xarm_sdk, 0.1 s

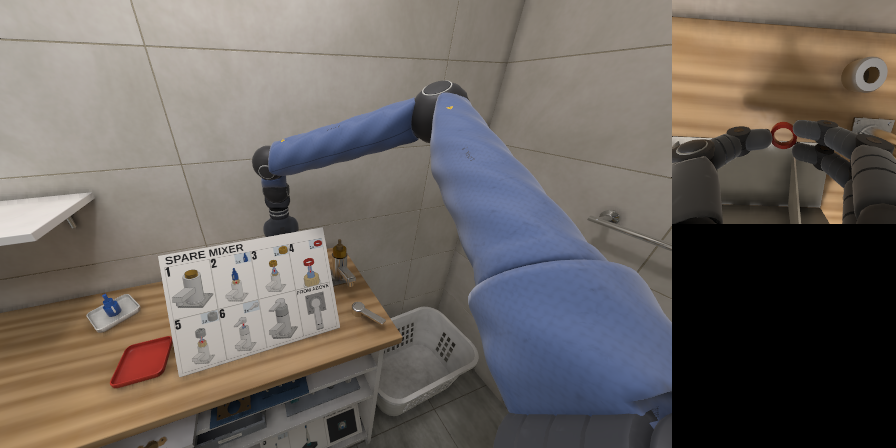R 820 -226 96, 0 0 -100, -17 -99 0, 23, tips 0 -25 159, 15 19 160, -15 21 160. Base. Camera 137 -50 615, 77 -43 -48, -49 -87 0
arm.set_servo_cartesian([820.3, -226.0, 96.3, 179.7, 0.0, -9.8])
arm.set_gripper_position(129)
arm.move_thumb(0.0, -25.4, 158.9)
arm.move_index(15.2, 19.5, 159.9)
arm.move_middle(-15.2, 20.9, 160.4)
base.move(0.0, 0.0, 0.0)

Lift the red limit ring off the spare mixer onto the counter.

arm.set_servo_cartesian([833.8, -189.9, 58.7, 180.2, -0.4, -9.7])
arm.set_gripper_position(47)
arm.move_thumb(0.0, -22.0, 156.7)
arm.move_index(15.2, 18.0, 159.0)
arm.move_middle(-15.2, 17.6, 159.1)
base.move(0.1, 0.0, 0.0)
